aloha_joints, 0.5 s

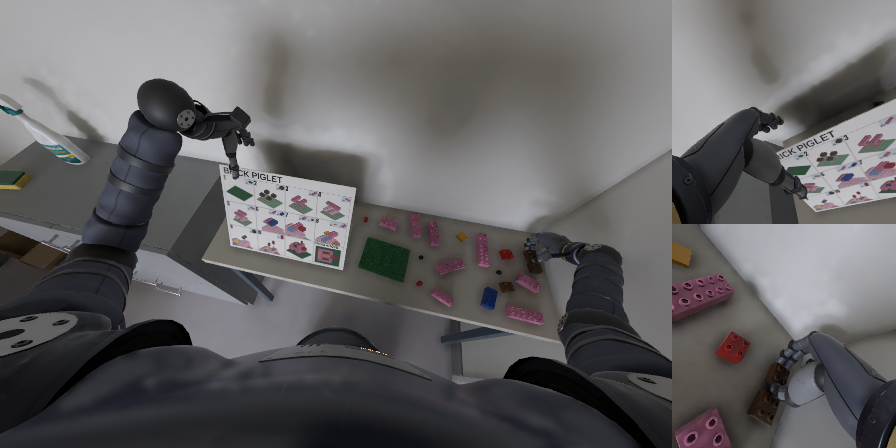R joints 24 37 20 34 52 -44 -62, 501 -652 783, 0 -16 -99, 100 1 0, 29, tips 15 23 125, 24 67 126, 6 67 126, -10 40 66, -22 39 59. L joints 35 42 -17 117 40 -98 31, 536 282 1110, 0 0 -100, -100 0 0, 96, tips 15 12 123, 21 -106 124, 4 -106 125, -13 -107 122, -28 -104 102. Torso joints 812. Base. Camera 118 6 1508, 52 5 -85, 9 -100 0
[0.615, 0.740, -0.303, 2.044, 0.694, -1.703, 0.533, 1.00, 0.015, 0.012, 0.123, 0.021, -0.106, 0.124, 0.004, -0.106, 0.125, -0.013, -0.107, 0.122, -0.028, -0.104, 0.102, 0.411, 0.654, 0.354, 0.597, 0.900, -0.767, -1.085, 0.30, 0.015, 0.023, 0.125, 0.024, 0.067, 0.126, 0.006, 0.067, 0.126, -0.010, 0.040, 0.066, -0.022, 0.039, 0.059, 0.812, 0.000, 0.000, 0.000]

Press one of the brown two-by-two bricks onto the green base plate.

[0.614, 0.741, -0.302, 2.046, 0.695, -1.703, 0.534, 1.00, 0.015, 0.012, 0.123, 0.021, -0.106, 0.124, 0.004, -0.106, 0.125, -0.013, -0.107, 0.122, -0.028, -0.104, 0.102, 0.369, 0.658, 0.356, 0.688, 0.879, -0.804, -1.015, 0.12, 0.017, 0.041, 0.119, 0.023, 0.059, 0.123, 0.006, 0.060, 0.122, -0.010, 0.040, 0.062, -0.021, 0.040, 0.056, 0.812, 0.000, 0.000, 0.000]
